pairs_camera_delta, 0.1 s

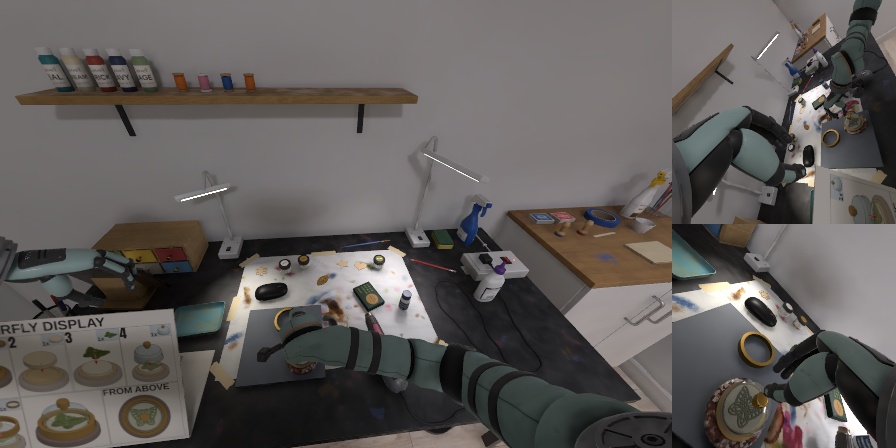R -100 280 626, -8 76 64, -14 -65 75, 17, tips 13 23 105, 17 52 106, 3 53 105. L -355 109 386, 11 72 69, -74 53 -42, 30, tips 13 -18 105, 18 -61 105, 4 -60 105. Base. Camera 711, 2 -80 -61

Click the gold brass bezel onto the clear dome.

R: position x=-21 y=-27 z=+29 rotation rx=-1.6 ry=+4.1 rz=+1.2 grip=+23 thumb thumb_x=+0 thumb_y=-13 thumb_z=+0 index index_x=+0 index_y=+15 index_z=-1 middle middle_x=+0 middle_y=+14 middle_z=+0 | L: position x=-1 y=+0 z=+1 grip=-1 thumb thumb_x=+0 thumb_y=-1 thumb_z=+0 index index_x=+0 index_y=+0 index_z=+0 middle middle_x=+0 middle_y=+0 middle_z=+0 | base forward=+0 left=+0 turn_left=+0.0
